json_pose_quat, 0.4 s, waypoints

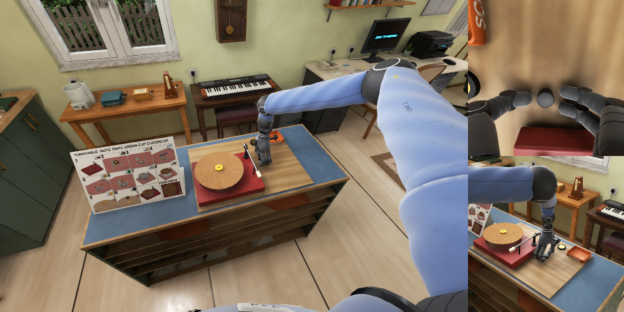R 867 -256 874, 0 -1 -100, -99 -16 0, 44, tips 0 -35 158, 15 32 160, -15 32 160. Base. Head -7 46. Camera 139 -16 1680, 69 -8 -72, -12 -99 0
{"arm": {"position": [0.867, -0.256, 0.874], "rotation": [0.002, 0.761, -0.649, 0.003], "gripper": 0.044, "thumb": [0.000, -0.035, 0.158], "index": [0.015, 0.032, 0.160], "middle": [-0.015, 0.032, 0.160]}, "base": [0.000, 0.000, 0.000], "head": [-0.118, 0.799]}

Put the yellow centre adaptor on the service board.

{"arm": {"position": [0.851, -0.223, 1.005], "thumb": [0.000, -0.035, 0.159]}}
